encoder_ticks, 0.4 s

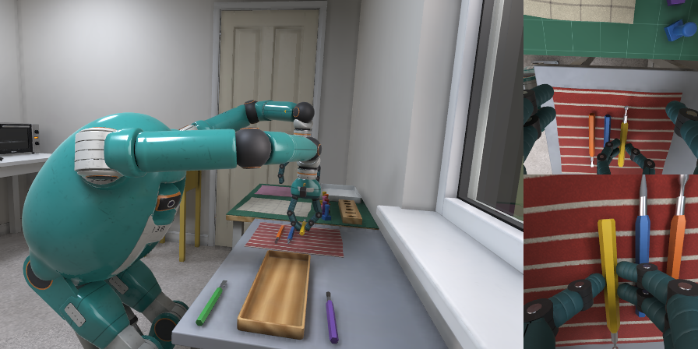R joints 129 19 -81 64 -83 88 73, 530 118 39, -1 -2 -100, -100 0 1, 10, tips 0 -14 145, 12 13 146, -12 13 146. L joints 149 86 -105 107 -67 88 47, 497 277 152, -1 0 -100, 100 0 -1, 105, tips 0 61 145, 12 -60 146, -12 -61 146. Torso joints 303. Base. Camera 582 -887 335, -18 97 -14, 98 19 5
3513,2265,1122,2780,1108,3052,2877,10,0,-14,145,12,13,146,-12,13,146,3747,3029,853,3261,1283,3044,2580,105,0,61,145,12,-60,146,-12,-61,146,303,0,0,2048

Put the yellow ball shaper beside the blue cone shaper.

3492,2260,1110,2783,1090,3026,2881,0,0,-6,142,12,7,144,-12,7,144,3746,3029,853,3261,1284,3044,2580,105,0,62,145,12,-60,147,-12,-61,147,303,0,0,2048
